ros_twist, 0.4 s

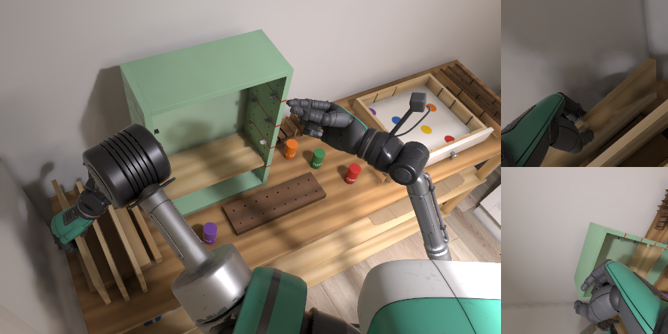R 399 262 596, -26 94 21, 83 32 -45, 9, tips 16 29 125, 15 64 125, 6 43 74, -10 40 66, -22 39 59. L 181 692 169, 1 0 -100, 65 -76 0, 7, tips 16 -35 124, 22 -58 126, 4 -56 125, -12 -53 121, -28 -53 109. Base. Camera -131 236 1126, 57 10 -81, 30 -95 10

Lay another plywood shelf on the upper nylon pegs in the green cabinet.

right_twist: {linear: {x: 0.000, y: 0.000, z: 0.000}, angular: {x: 0.00, y: 0.00, z: 0.00}}
right_gripper: {position: 0.010}
right_thumb: {thumb_x: 0.000, thumb_y: 0.000, thumb_z: 0.000}
right_index: {index_x: 0.000, index_y: 0.000, index_z: 0.000}
right_middle: {middle_x: 0.000, middle_y: 0.000, middle_z: 0.000}
right_ring: {ring_x: 0.000, ring_y: 0.000, ring_z: 0.000}
right_little: {little_x: 0.000, little_y: 0.000, little_z: 0.000}
left_twist: {linear: {x: 0.001, y: 0.004, z: 0.046}, angular: {x: 0.03, y: 0.02, z: 0.00}}
left_gripper: {position: 0.000}
left_thumb: {thumb_x: 0.000, thumb_y: 0.000, thumb_z: 0.000}
left_index: {index_x: 0.000, index_y: 0.000, index_z: 0.000}
left_middle: {middle_x: 0.000, middle_y: 0.000, middle_z: 0.000}
left_ring: {ring_x: 0.000, ring_y: 0.000, ring_z: 0.000}
left_little: {little_x: 0.000, little_y: 0.000, little_z: 0.000}
cmd_vel: {linear: {x: 0.000, y: 0.000}, angular: {z: 0.000}}
